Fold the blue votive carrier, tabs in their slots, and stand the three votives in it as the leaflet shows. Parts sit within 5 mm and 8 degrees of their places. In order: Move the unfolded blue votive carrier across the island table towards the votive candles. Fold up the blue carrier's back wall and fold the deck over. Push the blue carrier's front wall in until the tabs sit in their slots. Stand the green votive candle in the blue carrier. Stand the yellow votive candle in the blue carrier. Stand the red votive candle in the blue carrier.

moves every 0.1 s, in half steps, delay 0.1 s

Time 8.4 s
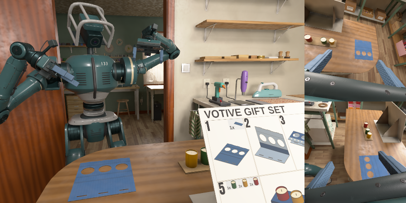C510 R426514432583555508526474407110e337545432 L495494460497567426401489494110e533475564

hold
B499502502
B497507507
B493514513
B489520520
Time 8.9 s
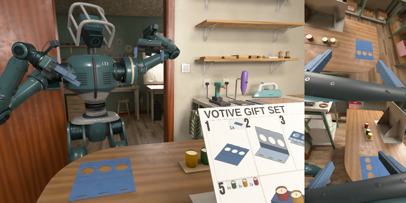C510 R427514432583555508527474407110e338545433 L496494461498567426401489493110e533475566

B487525525
B485529529
B483532531
B482533533
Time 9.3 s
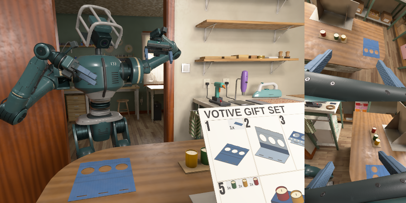C510 R444514445582555515534474410110e353545437 L511494480504567426402489484110e538475584

B483533533
B484531531
B485528527
B488523523
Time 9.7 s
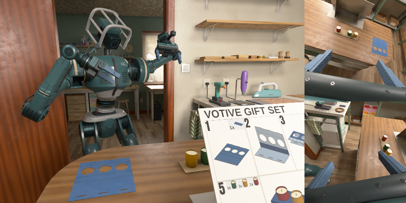C510 R460514460580555522542474413110e372545445 L524494501511567427404489476110e542475610

B491518518
B494512512
hold
hold
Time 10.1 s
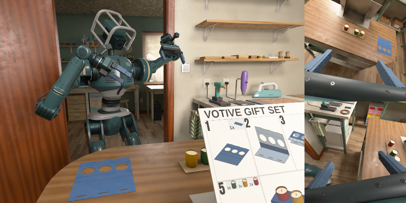C510 R470514471579555527547474416110e383545450 L531494515515567427405489471110e543475624

hold
hold
hold
hold
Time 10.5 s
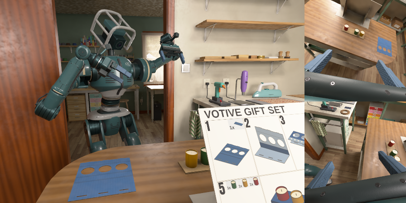C510 R470514470579555527547474416110e383545450 L531494514515567427405489471110e543475624

hold
R500506497494500505460
R502510493487498510460
R504516489482496516460
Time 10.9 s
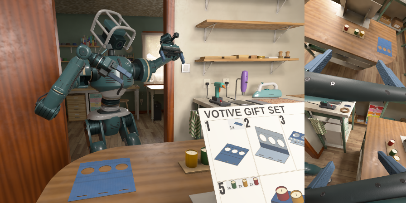C510 R470514470578557526547473416108e383544450 L531494514515567427405489471110e543475625

R503522485476496521460
R505524484473496524460
R505524484471496525500e514454479
R505524484471496525500e508448478
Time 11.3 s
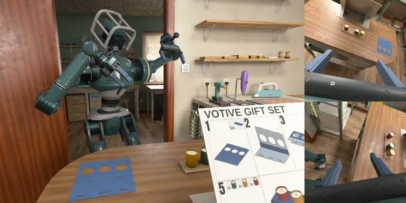C510 R471519467568571517554467423072e387538446 L531494514515567427405489471110e543475625

R504524482471498525500e505444481
R504522482471496525500e506440482
R504522482471496525500e505436484
R504522482472496522500e509434488
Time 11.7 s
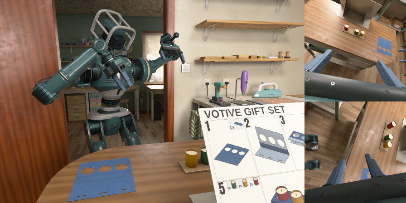C510 R472525463551586500565462434050e388525442 L531494514515567427405489471110e543475625

R504520482472496522500e510438490
R504520482471496525500e519442492
R504520482471496525500e525442496
R504520479471494525500e522440498
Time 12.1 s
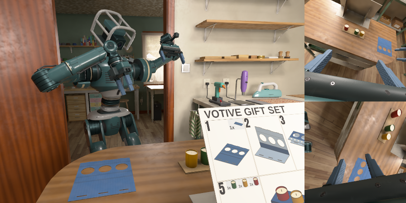C510 R473530459534592481574461445050e391512440 L531494514515567427405489471110e543475625

R503522478474494525500e521440501
R500524474474492525500e522454503
R498526471474490525500e525462506
R497530467474488525500e519466505
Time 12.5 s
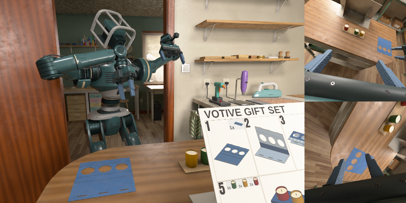C510 R473535454518591464584466457050e396500440 L531494514515567427405489471110e543475625

R495534461477486526500e515482503
R489540450481484528500
R484548441485480527500
R477556432496474524500
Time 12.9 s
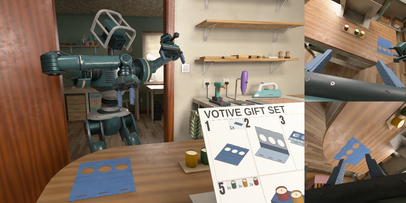C510 R472541445506587451592476470050e400496441 L531494514515567427405489471110e543475625

R469558425506472521500
R465558426515474516500
R464556431524474512500
R462552435527476509500e450532501
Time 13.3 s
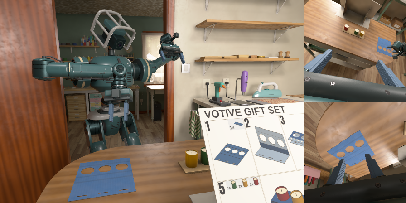C510 R465556428502590457599493491050e391501440 L531494514515567427405489471110e543475625

R464548437529476508500
R462548438531476507500
R463546440529478505500
R464544441529480505500
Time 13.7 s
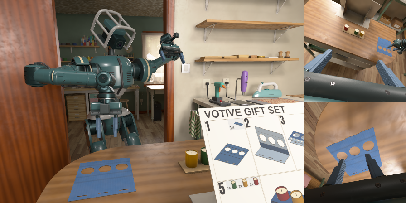C510 R458565416502597476600499506050e382507440 L531494514515567427405489471110e543475625

R464542444528480506500
R473534455521482504500
R482524471515488503500
R491512485
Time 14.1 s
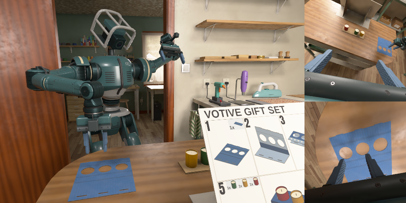C510 R450575403501600498598500521050e383511440 L531494514515567427405489471110e543475625

R496504495501498502500
hold
hold
R501520502
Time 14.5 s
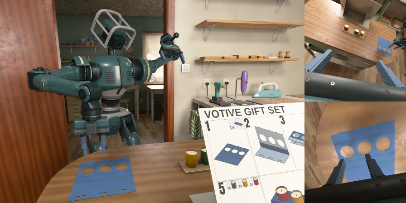C510 R449576402500600500597500522050e385511440 L531494514515567427405489471110e543475625

R502542503
R501560504
R501566504499500498500
R501556502
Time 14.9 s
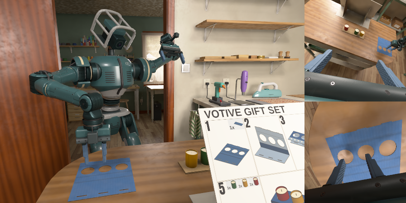C510 R449586403500600500597500522050e386515440 L531494514515567427405489471110e543475625

R500540500
R500520500
R500512500500500500465
hold
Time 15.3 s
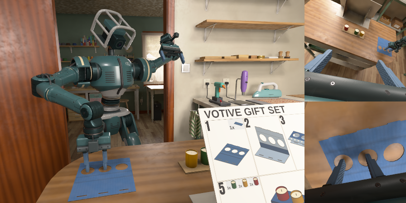C510 R450591403500600499597500522050e387518441 L531494515515567427405489471110e543475625

hold
hold
hold
hold
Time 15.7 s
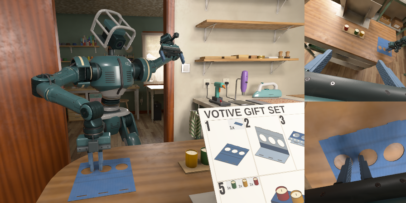C510 R450591403500600500597500522018e387518441 L531494515515567427405489471110e543475625

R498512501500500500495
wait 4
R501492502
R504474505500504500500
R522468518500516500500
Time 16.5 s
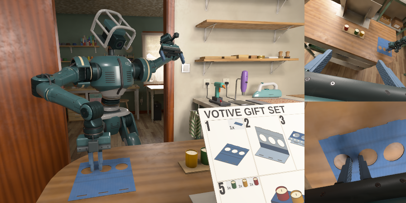C510 R450591403500600500597500522017e387518441 L531494515515567427405489471110e543475625

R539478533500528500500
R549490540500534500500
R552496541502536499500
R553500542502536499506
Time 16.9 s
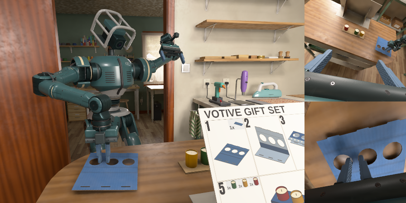C510 R457586409500600499600500504018e390516440 L531494514515567427405489471110e543475625

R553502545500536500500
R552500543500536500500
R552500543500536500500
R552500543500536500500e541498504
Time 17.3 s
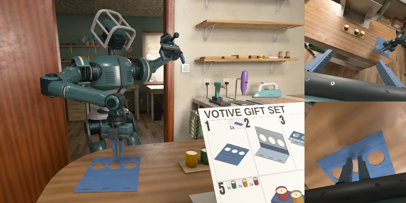C510 R467586417500600500598500480014e397517441 L531494514515567427405489471110e543475625

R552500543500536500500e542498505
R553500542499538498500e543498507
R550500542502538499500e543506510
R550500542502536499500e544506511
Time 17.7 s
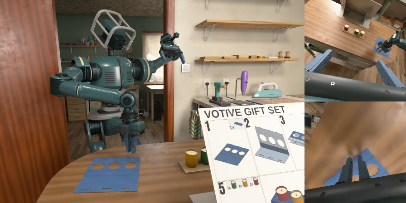C510 R480586428500600499587500451014e407517442 L531494514515567427405489471110e543475625

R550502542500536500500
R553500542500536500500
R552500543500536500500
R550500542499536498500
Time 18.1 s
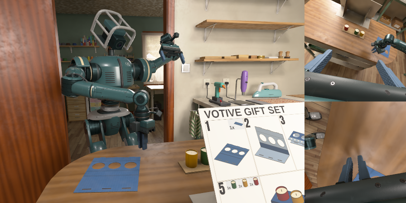C510 R491586437500600500570500429014e417518445 L531494514515567427405489471110e543475625

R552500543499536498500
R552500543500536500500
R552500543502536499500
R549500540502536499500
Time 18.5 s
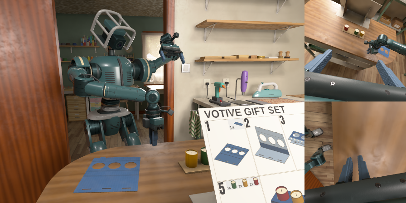C510 R502586447500600500548500412014e428519450 L531494514515567427405489471110e543475625

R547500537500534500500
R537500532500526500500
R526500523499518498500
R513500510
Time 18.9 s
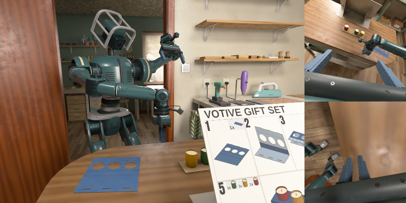C510 R512586455500600500525500403014e437520456 L531494514515567427405489471110e543475625

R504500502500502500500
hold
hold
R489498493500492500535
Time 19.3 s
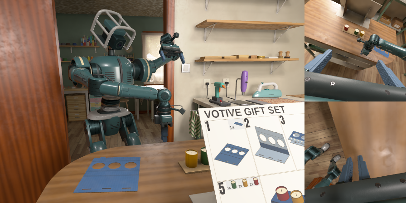C510 R514586456500600500521500402014e439520457 L531494514515567427405489471110e543475625

R478496482500484500500
R464494470500476500500
R453492463500470500500
R448492459500466500500
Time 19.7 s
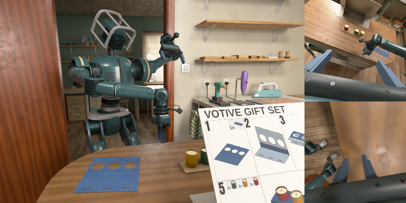C510 R509585453500600500532500405036e434520454 L531494514515567427405489471110e543475625

R447492458500462500500
R448490457500462500500
R448490457500464500500
R447490458501464502500
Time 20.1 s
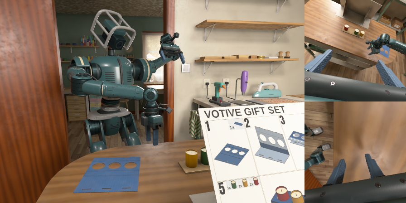C510 R498583444501600500556499417049e423518447 L531494514515567427405489471110e543475625

R447492458500462503500
R447490458498462501500
R447490458500464500500
R447490458500464500500
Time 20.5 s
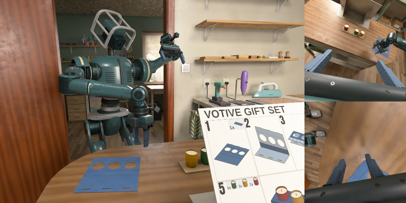C510 R486581434500600499577499437049e412516443 L531494514515567427405489471110e543475625

R447492458500462500500
R447492458501462502500
R447490458501464502500
R447490458498464501500
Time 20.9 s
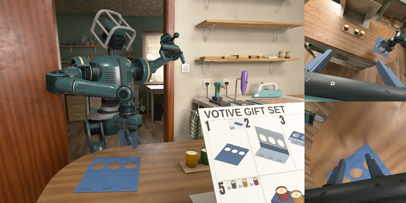C510 R474579425500600500592500461049e401514440 L531494514515567427405489471110e543475625

R447492458498462501500
R450492458500464500500
R452492461500466500500
R461492470500472500500
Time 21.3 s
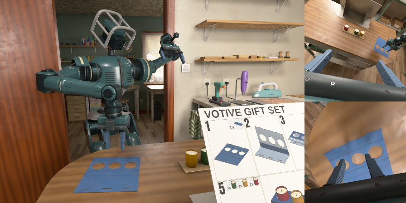C510 R463577416500600500599500487049e392513440 L531494514515567427405489471110e543475625

R473494478500480500500
R487498487
R496500495
hold
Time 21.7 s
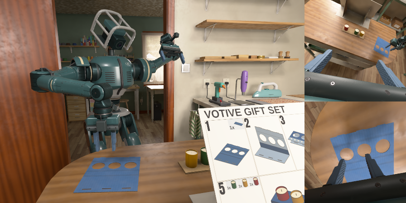C510 R457576410501600500600499503049e387512440 L531494514515567427405489471110e543475625

hold
R500520500
R500542497500500503500
R500560497
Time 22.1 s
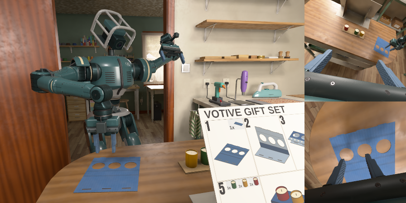C510 R457579410500600500600500503049e388513440 L531494514515567427405489471110e543475625

R500566497
R499554498
R500536500
R500520500
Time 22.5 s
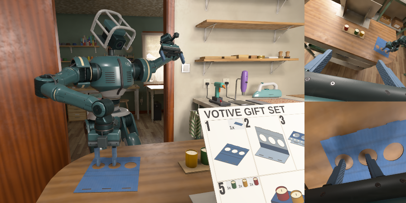C510 R457591410499600500600501503049e390518440 L531494514515567427405489471110e543475625

R500512500500500500466
hold
hold
hold
